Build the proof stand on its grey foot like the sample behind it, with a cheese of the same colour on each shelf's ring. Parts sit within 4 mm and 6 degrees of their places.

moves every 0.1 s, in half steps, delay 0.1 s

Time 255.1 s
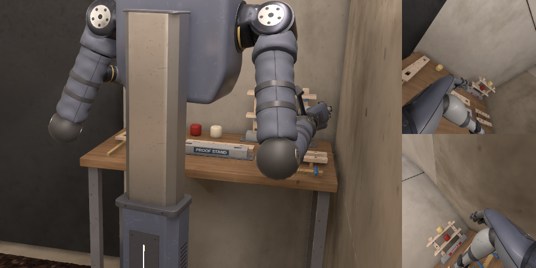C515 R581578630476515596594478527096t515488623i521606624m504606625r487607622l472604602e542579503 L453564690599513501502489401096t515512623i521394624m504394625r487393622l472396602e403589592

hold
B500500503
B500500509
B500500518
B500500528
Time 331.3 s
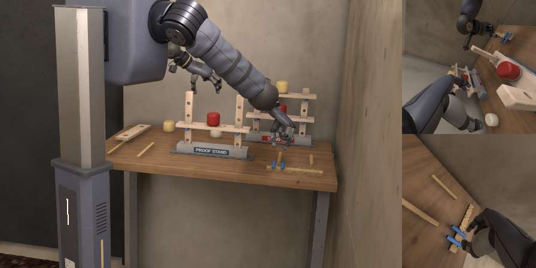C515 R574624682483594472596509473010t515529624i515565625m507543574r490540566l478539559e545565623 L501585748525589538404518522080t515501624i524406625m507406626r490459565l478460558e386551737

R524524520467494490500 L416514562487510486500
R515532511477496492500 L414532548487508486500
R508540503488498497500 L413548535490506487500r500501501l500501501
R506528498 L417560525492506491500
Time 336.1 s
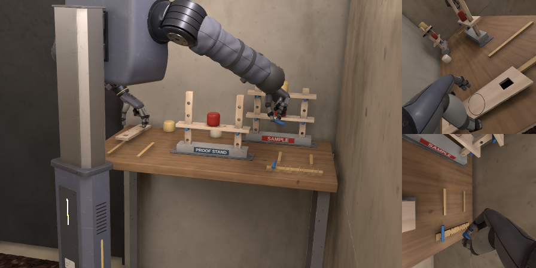C515 R567598691498583444583533545002t515534624i516556626m507545563r490543556l478542551e552552627 L426632781500600500403500523080t515501624i524406625m507406626r490460566l479461560e365551731

R482448514498466516500
R480450515498466516500
R481452512498468516500
R481456511497468514500
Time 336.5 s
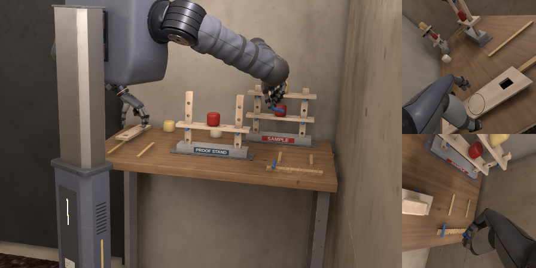C515 R563587695502582443564543564002t515534624i516556626m507545563r490543556l478542551e555547627 L426632781499600500403499523080t515501624i524406625m507406626r490460566l479461560e365551731

R478458509497466514500
R475462508497466514500
R475466507499466513500
R471472504499466513500t502509497
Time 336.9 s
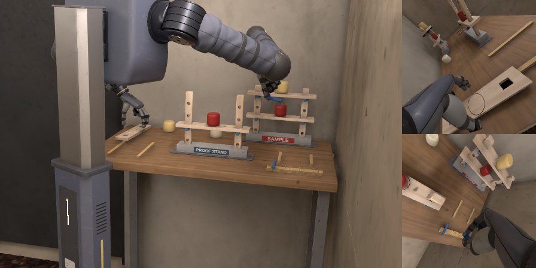C515 R558579697509582443541549577002t515534624i516556626m507545563r490543556l478542551e556544628 L426632781500600500403499523080t515501624i524406625m507406626r490460566l479461560e365551731

R470478502499466513500e511480495
R468484501500464511500e514474492
R464492498502464510500e510488487
R459506491502466510500e504506485
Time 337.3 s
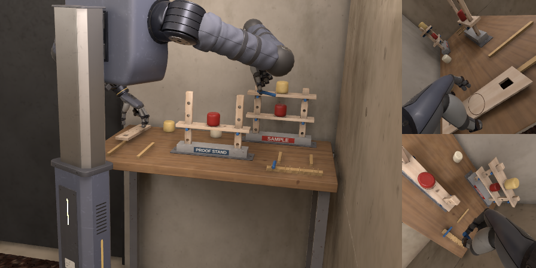C515 R553575697517583446517551584001t516535624i516557626m507545563r490543556l478542551e558541627 L426632781499600500403499523080t515501624i524406625m507406626r490460566l479461560e365551731

R455518487504466509500
R452524486505464507500
R449528483505464507500
R449532483505466507500
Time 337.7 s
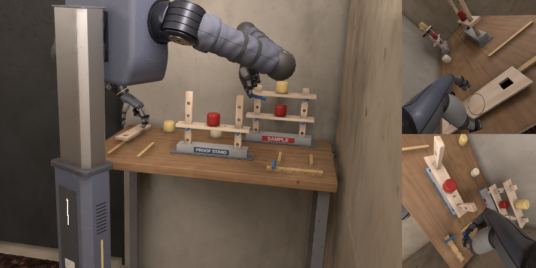C515 R543579695526585455491549587001t516535624i516557626m507545563r490543556l478542551e558543623 L426632781500600500403500523080t515501624i524406625m507406626r490460566l479461560e365551731

R451532482506466504500
R451532482508466503500
R449532483508466503500
R450530480508466503500
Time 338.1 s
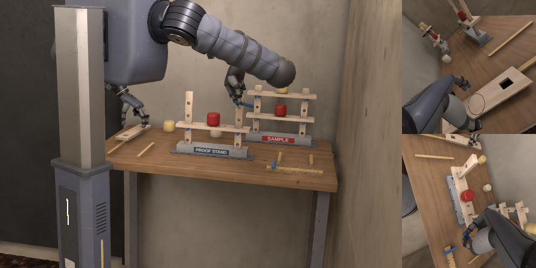C515 R532587691534588467467544584001t516535624i516557626m507545563r490543556l478542551e558548618 L426632781500600500403500523080t515501624i524406625m507406626r490460566l479461560e365551731

R453530481508466503500
R452528484510466502500e491526478
R451526486510466502500
R449522492509468501500
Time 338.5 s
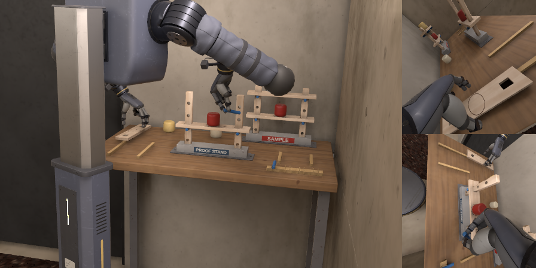C515 R520594688539591485443537573001t516535624i516557626m507545563r490543556l478542551e556554612 L426632781500600500403500523080t515501624i524406625m507406626r490460566l479461560e365551731

R448516496511468500500
R448512501513468499500
R447508503513468499500
R447502508511470500500
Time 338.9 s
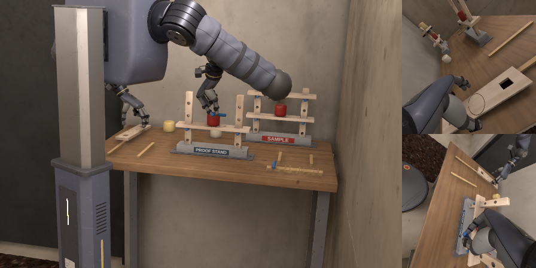C515 R508597689542591503427532560001t516535624i516557626m507545563r490543556l478542551e554557613 L426632781500600500403500523080t515501624i524406625m507406626r490460566l479461560e365551731

R446498512511470500500
R446496517513470499500
R445494519514470498500
R445492519513470499500
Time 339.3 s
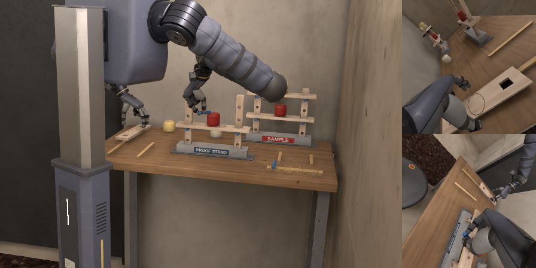C515 R498596692540590519416528546001t516535624i516557626m507545563r490543556l478542551e552559616 L426632781500600500403500523080t515501624i524406625m507406626r490460566l479461560e365551731

R445492519513470499500
R449492524511470500500t500508498
R454492529511472500500
R472496536506482499500
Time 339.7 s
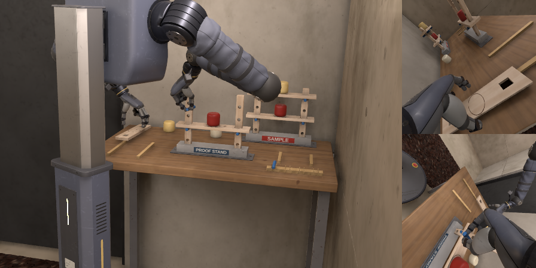C515 R485594699534586537407526527001t515534624i516557626m507545563r490543556l478542551e548560625 L426632781499600500403499523080t515501624i524406625m507406626r490460566l479461560e365551731

R491498539502492499500
R500498526502496499500
hold
R502500499
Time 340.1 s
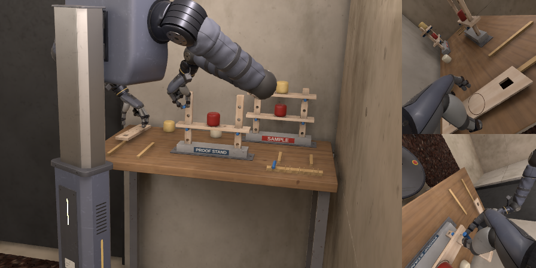C515 R483594705533586540406526523001t515534624i516557626m507545563r490543556l478542551e546559629 L426632781500600500403500523080t515501624i524406625m507406626r490460566l479461560e365551731

hold
hold
R501500502500498500500
R501500502500496500500
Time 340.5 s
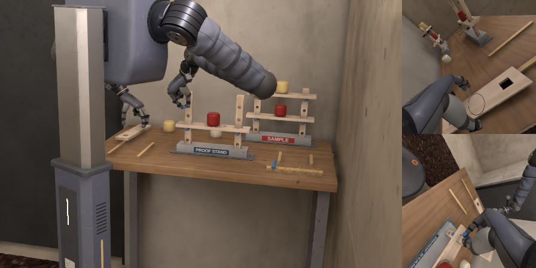C515 R484594705533586540406526522001t515534624i516557626m507545563r490543556l478542551e546559629 L426632781500600500403500523080t515501624i524406625m507406626r490460566l479461560e365551731

R503498501500496500500
R503498501500496500500
R502500506
R502500510
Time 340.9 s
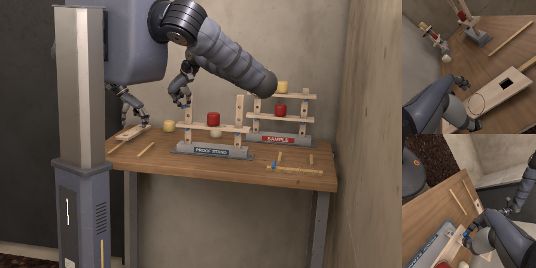C515 R484594706532586541405526520001t515534624i516557626m507545563r490543556l478542551e546559629 L426632781500600500403500523080t515501624i524406625m507406626r490460566l479461560e365551731

R502500510
R502500510
R503500512
R503498512
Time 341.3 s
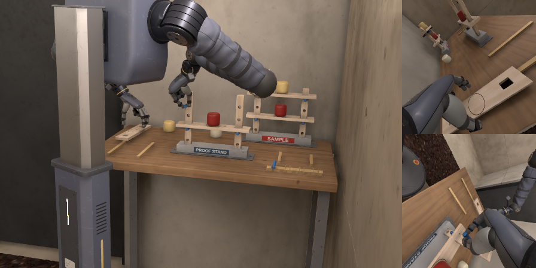C515 R484594708532586541405526520001t515534624i516557626m507545563r490543556l478542551e546558630 L426632781500600500403500523080t515501624i524406625m507406626r490460566l479461560e365551731

hold
hold
hold
R501502508
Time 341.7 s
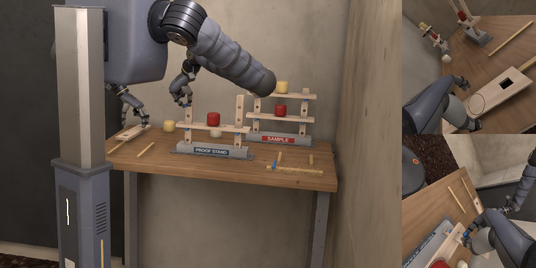C515 R485593709532586541405526520001t515534624i516557626m507545563r490543556l478542551e546558631 L426632781500600500403500523080t515501624i524406625m507406626r490460566l479461560e365551731

R502502519
R504500524
R505500526
R505500526
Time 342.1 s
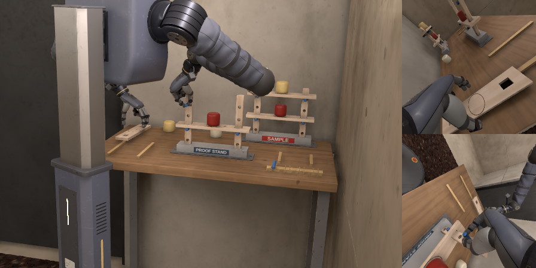C515 R485594714532586541405526520001t515534624i516557626m507545563r490543556l478542551e545557634 L426632781500600500403500523080t515501624i524406625m507406626r490460566l479461560e365551731

R505498522
R503498512
hold
Rt502508498
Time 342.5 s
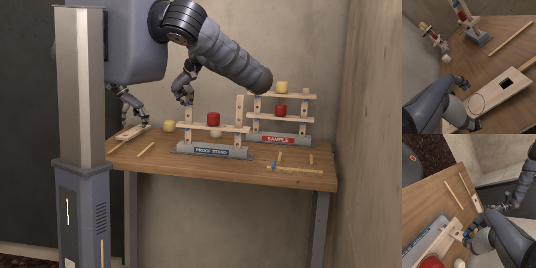C515 R486594717532586541405526520001t515534624i516557626m507545563r490543556l478542551e544557636 L426632781500600500403500523080t515501624i524406625m507406626r490460566l479461560e365551731

hold
Rt502506498i501494498
Rt500502499i500498499
R500500500501502497500t499499500i500501500
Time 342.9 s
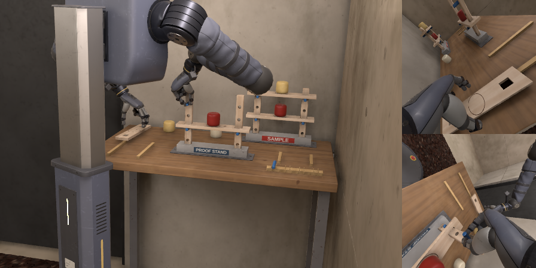C515 R486593717532586541405526520002t516534624i516557626m507545563r490543556l478542551e544557636 L426632781500600500403500523080t515501624i524406625m507406626r490460566l479461560e365551731

Rt499498500i500502500
R500500500t500497500i500503500
Rt500496500i499504500
R500500496t500496500i499506500m500499505r500498504l500498503
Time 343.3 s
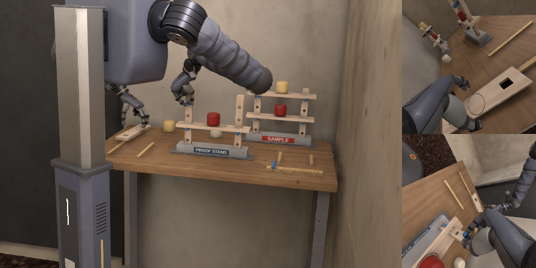C515 R486594717533585541406527521006t515532624i516559626m507545563r490543556l478542551e544557636 L426632781500600500403500523080t515501624i524406625m507406626r490460566l479461560e365551731

R498498479499500503500t500498500m500499504l500499503
R499496461m499499508r500498507l501498506
R522504445502500504500m499500505r500500504l501499503
R548516438502500506500r500500503l501498504
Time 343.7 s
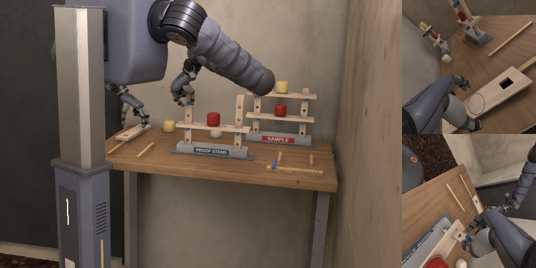C515 R486593711532585541406526520010t515529624i515565626m506544569r490541561l478540555e545557633 L426632781500600500403500523080t515501624i524406625m507406626r490460566l479461560e365551731

R569528442501500506500m500500502r500500502l501499503
R582532452501500508500m500500502r500500502
R587536458501500508500m500500502r500500502
R585536459501500508500m500500502r500500502l500500501
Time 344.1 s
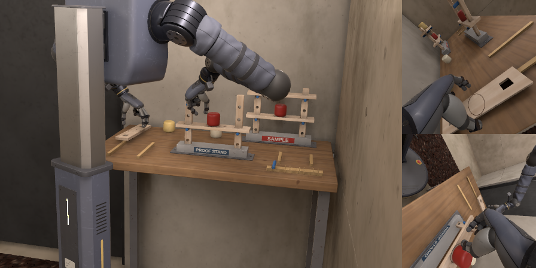C515 R504601698527587542404519521010t515529624i515565626m506543572r490541564l479539559e555556609 L426632781500600500403500523080t515501624i524406625m507406626r490460566l479461560e365551731

R585536459501500508500m500500502
R587536458501500506500r500499501
R587536458501500506500
R587536458501500508500
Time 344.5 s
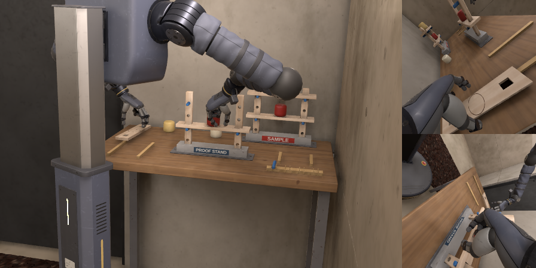C515 R520607690522588543403514521010t515529624i515565626m506543574r490541566l479539559e559553595 L426632781500600500403500523080t515501624i524406625m507406626r490460566l479461560e365551731

R586536457501500508500
R585536459503500507500
R585536459502500506500
R584536457501500506500
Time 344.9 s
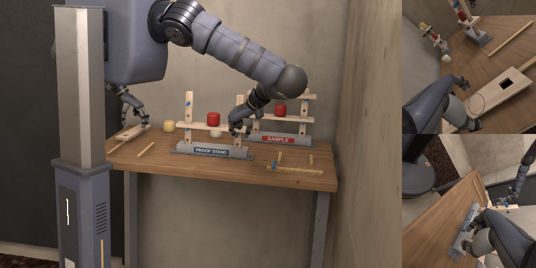C515 R541616680517588544403508522010t515529624i515565626m506543574r490540566l479539559e559549581 L426632781500600500403500523080t515501624i524406625m507406626r490460566l479461560e365551731

R586536457501500508500
R585536459501500508500
R579538462501500506500
R571542467502500504500
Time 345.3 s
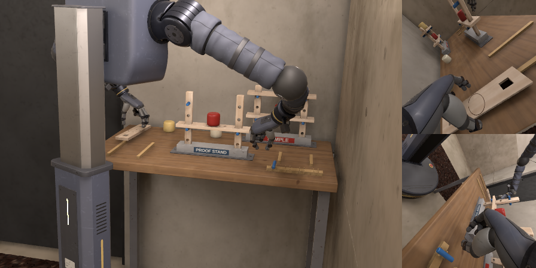C515 R559625670511589545402501522010t515529624i515565626m506543574r490540566l479539559e558550577 L426632781500600500403500523080t515501624i524406625m507406626r490460566l479461560e365551731

R546544480501500502500e495514513
R521540493501500502500
R506522499
hold
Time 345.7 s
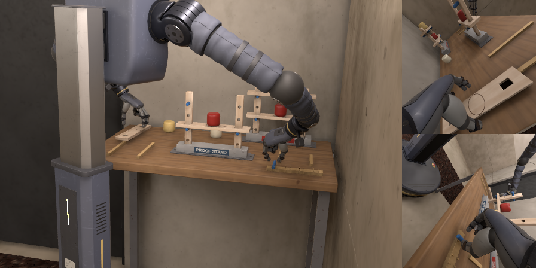C515 R566632668509588546402499522010t515529624i515565626m506543574r490540566l479539559e556554580 L426632781499600500403499523080t515501624i524406625m507406626r490460566l479461560e365551731

hold
hold
R502514504499500498500
R504528509
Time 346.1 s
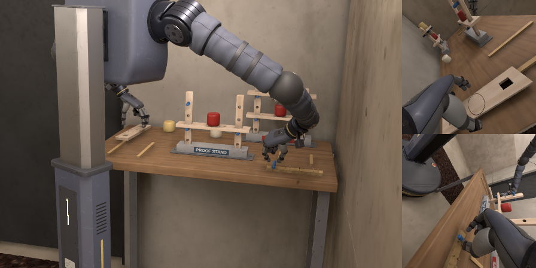C515 R566633668510588546402500522010t515529624i515565626m506543574r490540566l479539559e556554581 L426632781500600500403500523080t515501624i524406625m507406626r490460566l479461560e365551731

R502532510497498499500
R501526506
R501514502500500500500 L500500500
hold
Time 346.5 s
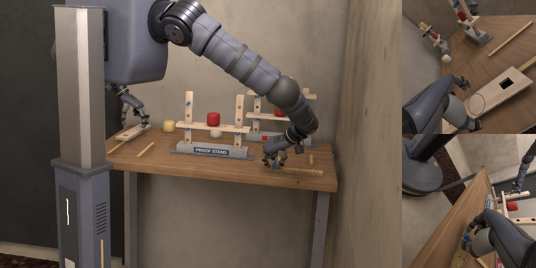C515 R566639669510589545402500521010t515529624i515565626m506543574r490540566l479539559e555558585 L426632781499600500403500523080t515501624i524406625m507406626r490460566l479461560e365551731

R499500498
hold
Rt500503500i501495500
R501500502498500501500t500504500i501494500
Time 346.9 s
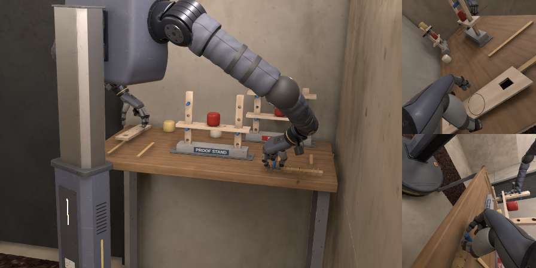C515 R566639669510589545402500521010t515529624i515565626m506543574r490540566l479539559e555558585 L426632781500600500403500523080t515501624i524406625m507406626r490460566l479461560e365551731

Rt500504500i501494500
Rt500504500i500494500
R500500500502500499500t500504500i500494500
Ri501493499
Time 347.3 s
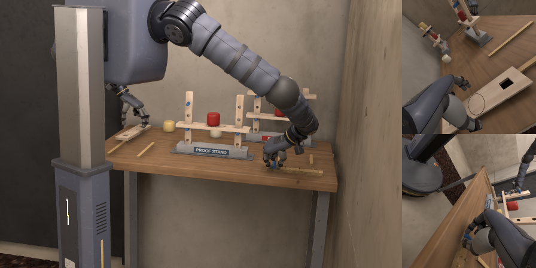C515 R566639669510589545402500521002t515534624i516558626m506543574r490540566l479539559e555558585 L426632781500600500403500523080t515501624i524406625m507406626r490460566l479461560e365551731

Rt500501499i501495498
Rt500506498i501492497m500500498r500500498l500501499
Rt501508497i502490496m500500497r500500497l501500497
R502500499m500500497
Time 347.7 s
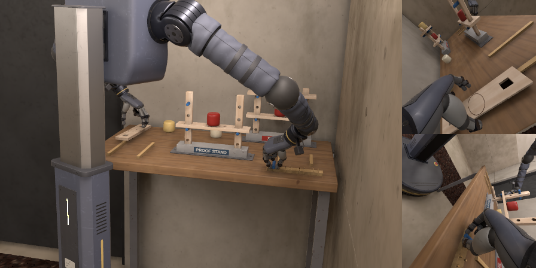C515 R566639669510589545402500521001t515534624i516557626m506544572r490540564l479539558e555558585 L426632781500600500403500523080t515501624i524406625m507406626r490460566l479461560e365551731

Rm500500497r500500497l501501497
Rt500505499i500493498m500500497r500500497l501500497
Rt500502500i500494499m500500497
Rm500500497r500501498l500501499
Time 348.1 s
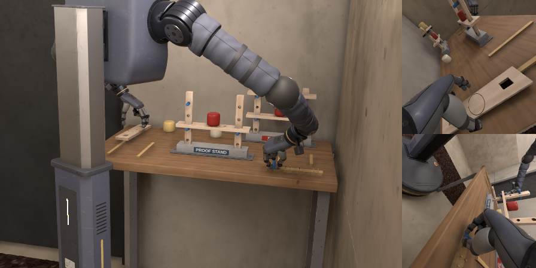C515 R566639669510589545402500521001t515534624i516557626m506544569r490540561l479539555e555558585 L426632781500600500403500523080t515501624i524406625m507406626r490460566l479461560e365551731

R500498500i501494498
R500492500t501504499i501493498
R500478500t501506498i501493497r500501499
R496462502t501505499i501495499r500501500
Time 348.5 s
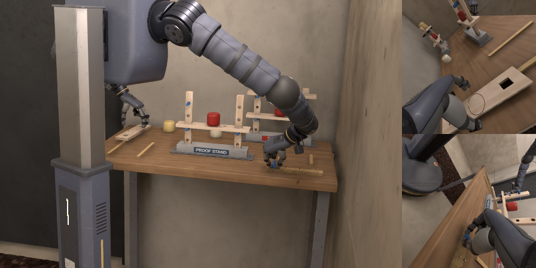C515 R566637669510589545402500521002t515533624i516556626m506544567r490541560l479541554e555557584 L426632781499600500403499523080t515501624i524406625m507406626r490460566l479461560e365551731

R478444509m500500501
R459430520500502500500e517464478
R444426526t500504499i500495498
R435426530
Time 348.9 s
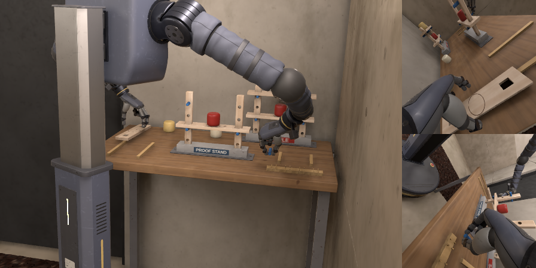C515 R559623673511589545403501522002t516534625i516556626m506544568r490542560l479541554e558550579 L426632781499600500403499523080t515501624i524406625m507406626r490460566l479461560e365551731

R432428534501502502500
R434428533
R434428533
R434430533
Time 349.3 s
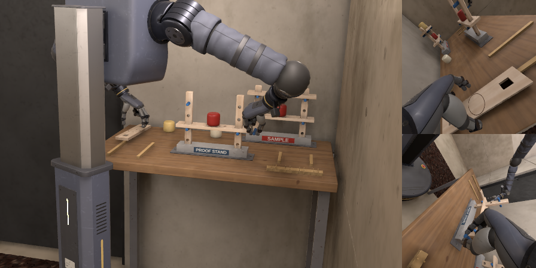C515 R544607680511589545403500523002t515533625i516556626m506544568r490542560l479541554e560546580 L426632781499600500403499523080t515501624i524406625m507406626r490460566l479461560e365551731

R435432537503502501500
R446438541e510490533
R468460542
R489482540
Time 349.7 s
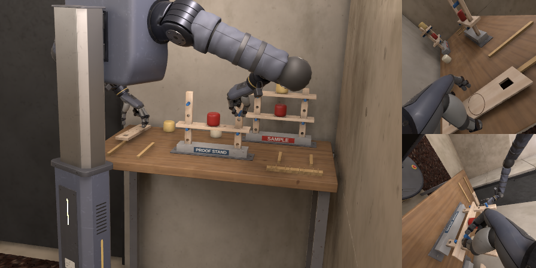C515 R533594689512588546403500524002t515533625i516556626m506544568r490542560l479541554e562544587 L426632781500600500403500523080t515501624i524406625m507406626r490460566l479461560e365551731

R499496524
hold
hold
hold
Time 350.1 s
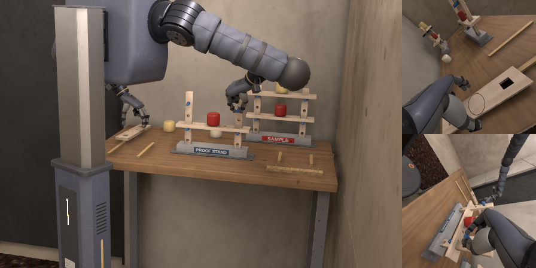C515 R533594692511588546403500524002t515533625i516556626m506544568r490542560l479541554e562545590 L426632781499600500403499523080t515501624i524406625m507406626r490460566l479461560e365551731

R500500500502500499500
R501500502504500498500
R502500504504498498500
R499498503504498498500
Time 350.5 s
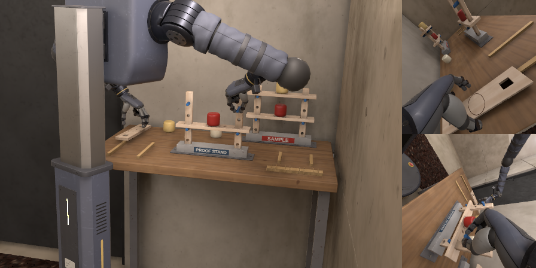C515 R533593693512587547403500524002t515533625i516556626m506544568r490542560l479541554e562545589 L426632781500600500403500523080t515501624i524406625m507406626r490460566l479461560e365551731

R500498504
R501500508
R503500512
R503500512
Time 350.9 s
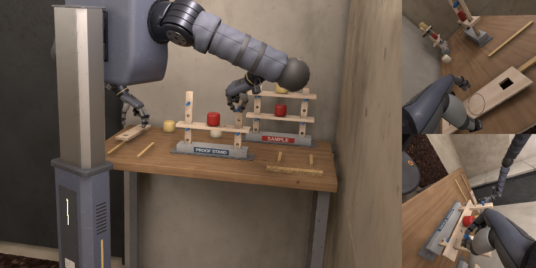C515 R533593694512587549403500523002t515533625i516556626m506544568r490542560l479541554e562546590 L426632781500600500403500523080t515501624i524406625m507406626r490460566l479461560e365551731

R503500512
R502500510
R501500506
hold
